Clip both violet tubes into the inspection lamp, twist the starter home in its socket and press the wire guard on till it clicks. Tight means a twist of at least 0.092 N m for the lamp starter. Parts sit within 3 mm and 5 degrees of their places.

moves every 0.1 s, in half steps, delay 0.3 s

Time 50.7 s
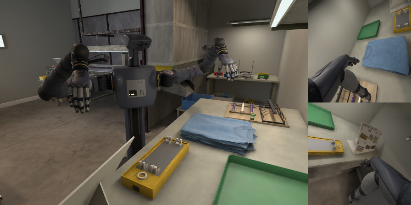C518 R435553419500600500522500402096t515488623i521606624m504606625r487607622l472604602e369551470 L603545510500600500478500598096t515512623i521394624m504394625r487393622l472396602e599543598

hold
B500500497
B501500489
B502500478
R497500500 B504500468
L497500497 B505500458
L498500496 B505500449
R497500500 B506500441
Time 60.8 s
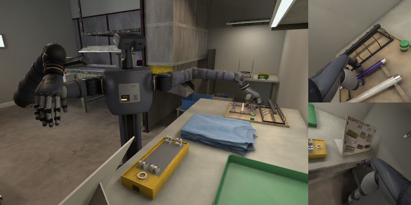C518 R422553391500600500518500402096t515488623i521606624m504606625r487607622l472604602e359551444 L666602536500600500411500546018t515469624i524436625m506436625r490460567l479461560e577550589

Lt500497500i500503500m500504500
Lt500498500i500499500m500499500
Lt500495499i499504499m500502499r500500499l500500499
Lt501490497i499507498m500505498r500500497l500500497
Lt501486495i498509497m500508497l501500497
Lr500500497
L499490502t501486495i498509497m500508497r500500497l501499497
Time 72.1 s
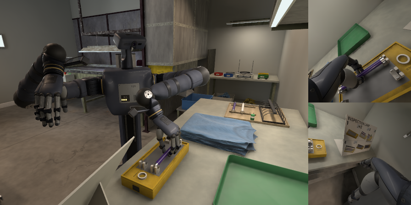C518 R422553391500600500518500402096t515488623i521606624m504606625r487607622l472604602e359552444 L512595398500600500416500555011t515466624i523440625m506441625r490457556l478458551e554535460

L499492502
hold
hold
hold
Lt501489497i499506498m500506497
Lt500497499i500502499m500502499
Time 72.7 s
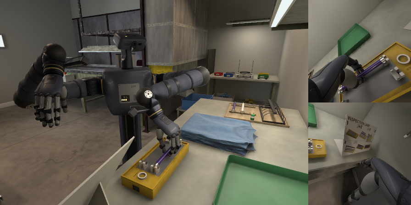C518 R422553390500600500518500402096t515488623i521606624m504606625r487607622l472604602e359552444 L512594398500600501416500555011t515466624i523440625m506440626r490457556l478458551e554535460

Lt500501500i500499500m500499500
Lt500502500i500498500m500498500
Lt500503500i500497500m500497500
Lt500505500i500496500m500495500
Lr500501502l500501501
Lr500502506l501502505
Lr500502504l500502504
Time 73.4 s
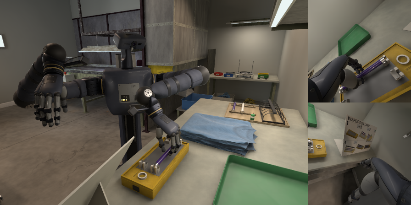C518 R422553391500600500518500402096t515488623i521606624m504606625r487607622l472604602e359552444 L512593398500600500417500555017t515469625i524437625m507437626r490457556l478458551e554534460

Lm500500499r500501506l501502506
L500496500r500501505
L500476500l501500504
L505456507r500500502l500500502e502470510
L525444529r500500501
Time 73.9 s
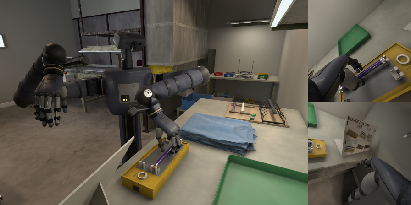C518 R422553391500600500518500402096t515488623i521606624m504606625r487607622l472604602e359552444 L512593398500600500417500555023t515472624i524434625m507434625r490459564l479461557e554534460

L544442554500498500500t500501500
L556444570
L561450576e563460568
L564458579e562458578
L566464583501498498500i500499500e564476579
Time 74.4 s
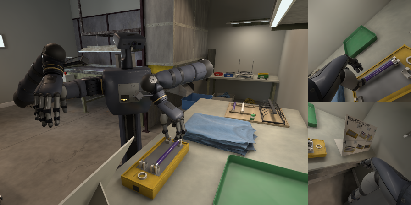C518 R422553390500600500518500402096t515488623i521606624m504606625r487607622l472604602e359551444 L518581406500600500416500554023t515472624i524434625m507434625r490460566l478461559e560528466

L567472584e562480588
L569478586503498500500e558484595
L570482587e560504596
L570486587e560524596
L569490586502498501500e555538598
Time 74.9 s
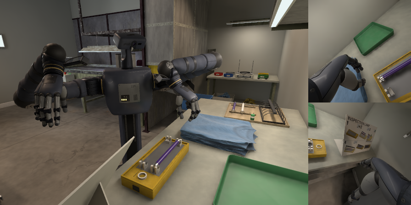C518 R422553390500600500518500402096t515488623i521606624m504606625r487607622l472604602e359551444 L536571428500600499416501554024t515473624i524433625m507434625r490460566l478461559e578520487

L569492586e549546603
L570492587501498498500
L570494587
L569494586
L565496580
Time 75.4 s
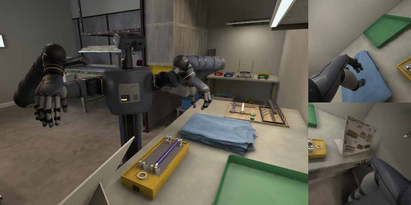C518 R422553390500600500518500402096t515488623i521606624m504606625r487607622l472604602e359551444 L557567454500600500415500552024t515473624i524433625m507434625r490460566l478461559e596530520

L548498557501498498500
L526500531
L511500512e498512514
L503500505e499502507
Le499500502
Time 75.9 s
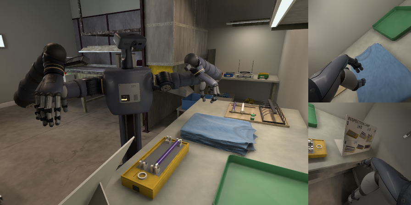C518 R422553391500600500518500402096t515488623i521606624m504606625r487607622l472604602e359551444 L571567472500600499414500552024t515473624i524433625m507434625r490460566l478461559e599548541

Le500500503
Le499496504
hold
L500498500
hold
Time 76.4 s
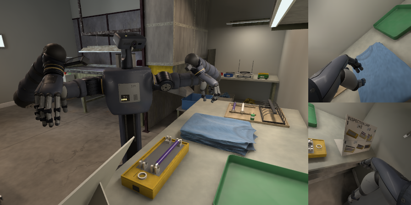C518 R422553391500600500518500402096t515488623i521606624m504606625r487607622l472604602e359551444 L572567472500600500414500552024t515473624i524433625m507434625r490460566l478461559e599548542

hold
hold
L501502498500502503500
L505506497500504506500
L512512492501508511500
L519518490500512518500
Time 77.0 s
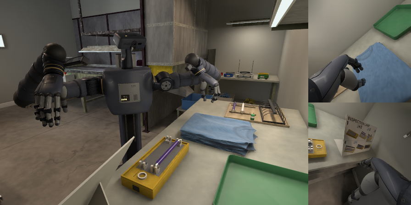C518 R422553391500600500518500402096t515488623i521606624m504606625r487607622l472604602e359551444 L572567472500600500415500552024t515473624i524433625m507434625r490460566l478461559e599548542

L532524491499512523500e496558529
L548532496496512523500e487562539
L564538508493512523500e480572557
L581542522490510521500e471574567
L599548541488506516500e460566579
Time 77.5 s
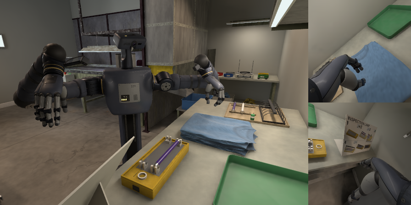C518 R422553390500600500518500402096t515488623i521606624m504606625r487607622l472604602e359551444 L579572470483598501421486560024t515473624i524433625m507434625r490460566l478461559e598561548

L617552567489500509500e450552592
L626554596492494501500e440540597
L627548625494488492500e431524601
L623540651497486485500e425506602
L612526668503484479500e425492593
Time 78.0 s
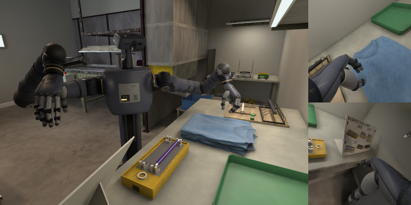C518 R422553390500600500518500402096t515488623i521606624m504606625r487607622l472604602e359551444 L607586484470595493426481564024t515473624i524433625m507434625r490460566l478461559e587577571

L594512673508484475500e428482580
L574498665511486475500e433476569
L555488648512488476500e443472554
L537482619513490479500e455474540
L522484582510494485500e471480525
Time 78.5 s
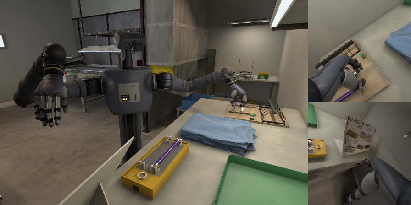C518 R422553391500600500518500402096t515488623i521606624m504606625r487607622l472604602e359551444 L634592524487599492416493554024t515473624i524433625m507434625r490460566l478461559e571576591

L510492543507496492500
L504498514
hold
hold
hold
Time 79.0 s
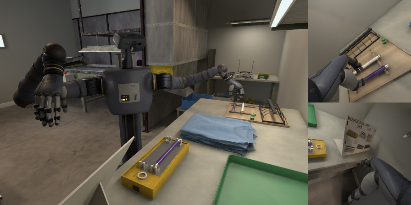C518 R422553391500600500518500402096t515488623i521606624m504606625r487607622l472604602e359551444 L642589548500600500412500548024t515473624i524433625m507434625r490460566l478461559e560571601

hold
L500516500
L500534500
L500550500500498500500
L500554500
L500546500
L500534500
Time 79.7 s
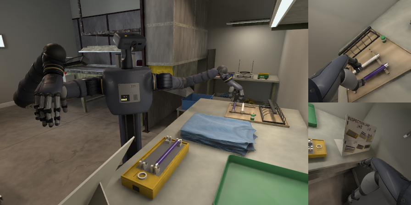C518 R422553391500600500518500402096t515488623i521606624m504606625r487607622l472604602e359551444 L642594548500600500412500548024t515473624i524433625m507434625r490460566l478461559e558573601

L500518500
hold
hold
Lt500495500i500504500m500504500
Li500505500
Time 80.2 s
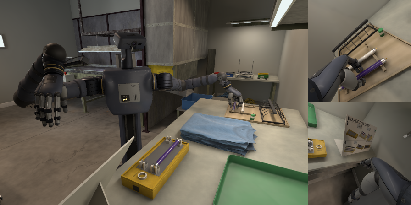C518 R422553391500600500518500402096t515488623i521606624m504606625r487607622l472604602e359551444 L642603548500600500412500547024t515473624i524433625m507434625r490460566l478461559e556576601

Lt500495500i500505500m500504500
Lt500495500i500505500m500504500
Lt500495500i500505500m500504500
Lt500500499i500501500m500502500
Lt500494498i499503499m499502499
Lt501487496i499505498m499504498r500500497l501499498
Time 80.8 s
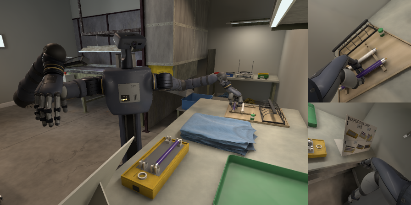C518 R422553391500600500518500402096t515488623i521606624m504606625r487607622l472604602e359551444 L642603548500600500412500547014t515468625i524439626m507438625r490460566l478461559e556576601

L500498500t502483494i499508497m499506497
L500488500t502484495r500500497l501499497
L500476500i499508497m500507497r500500497
L500462500l500500498
L500456500r500500497l500500498e510488498
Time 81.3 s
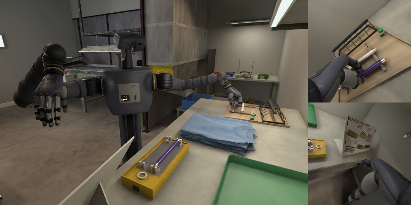C518 R422553391500600500518500402096t515488623i521606624m504606625r487607622l472604602e359551444 L642603548500600500412500547011t515466624i524440625m506440625r490460564l479460558e556576601

L500462500
L500472500r500499497l500499498
L500484500
Lr500499498l500499498
hold
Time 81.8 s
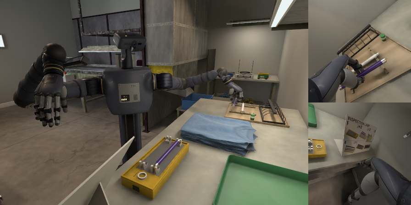C518 R422553391500600500518500402096t515488623i521606624m504606625r487607622l472604602e359551444 L642593548500600500412500547011t515466624i524440625m506440625r490460560l479460554e559572601

Lr500499498l500499498
L500498497
L499494480
L497488458r499499499
L496480431
L493474410e545484473
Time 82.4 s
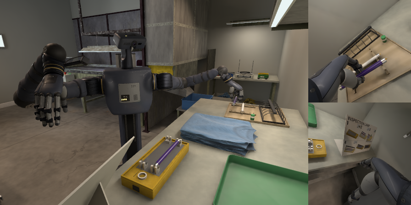C518 R422553391500600500518500402096t515488623i521606624m504606625r487607622l472604602e359551444 L642592548500600500412500547011t515466624i524440625m506440625r490458556l478458551e559571601

L485472398e550484467
L478474397500502500500e551482462
L470476397
L464478398
L456480401
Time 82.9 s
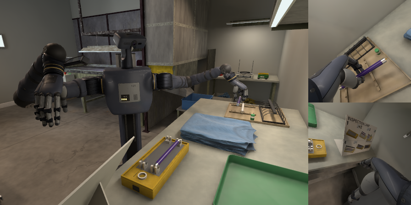C518 R422553391500600500518500402096t515488623i521606624m504606625r487607622l472604602e359551444 L640586528500600500412500547011t515466624i524440625m506440625r490457556l478458551e569567595

L452482403499502502500e546484450
L446486406e546486444
L441488409e544482440
L435488413e541482440
L431490414500502500500e540482432
